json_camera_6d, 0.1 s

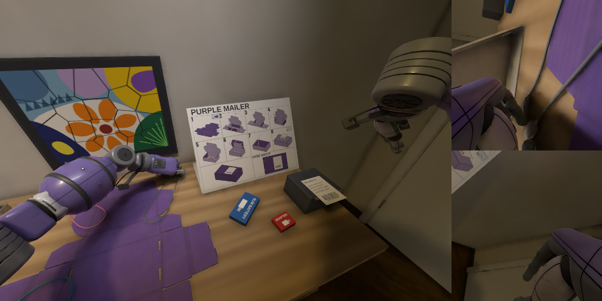R 386 -18 376, 60 71 36, 27 -61 75, 14, tips 15 27 124, 15 67 126, 6 44 74, -10 40 66. L -216 89 669, -2 26 97, -100 1 -2, 12, tips 18 -28 107, 18 -66 107, 6 -43 74, -10 -40 66. Base. Head 0 33. Camera 441, 0 -84 -54
{"right": {"position": [0.386, -0.018, 0.376], "rotation": [-0.755, 0.349, 0.555, 0.269, -0.606, 0.748], "gripper": 0.014, "thumb": [0.015, 0.027, 0.124], "index": [0.015, 0.067, 0.126], "middle": [0.006, 0.044, 0.074], "ring": [-0.010, 0.040, 0.066]}, "left": {"position": [-0.216, 0.089, 0.669], "rotation": [0.011, 0.965, -0.260, -1.000, 0.007, -0.019], "gripper": 0.012, "thumb": [0.018, -0.028, 0.107], "index": [0.018, -0.066, 0.107], "middle": [0.006, -0.043, 0.074], "ring": [-0.010, -0.040, 0.066]}, "base": [0.000, 0.000, 0.000], "head": [-0.001, 0.571]}

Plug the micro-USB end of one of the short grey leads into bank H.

{"right": {"position": [0.386, -0.018, 0.376], "rotation": [-0.755, 0.349, 0.555, 0.269, -0.606, 0.748], "gripper": 0.014, "thumb": [0.016, 0.027, 0.124], "index": [0.016, 0.067, 0.126], "middle": [0.006, 0.044, 0.074], "ring": [-0.010, 0.041, 0.067]}, "left": {"position": [-0.217, 0.090, 0.669], "rotation": [0.011, 0.966, -0.260, -1.000, 0.006, -0.020], "gripper": 0.008, "thumb": [0.018, -0.030, 0.106], "index": [0.018, -0.065, 0.108], "middle": [0.006, -0.043, 0.074], "ring": [-0.010, -0.040, 0.066]}, "base": [0.000, 0.000, 0.000], "head": [-0.001, 0.571]}
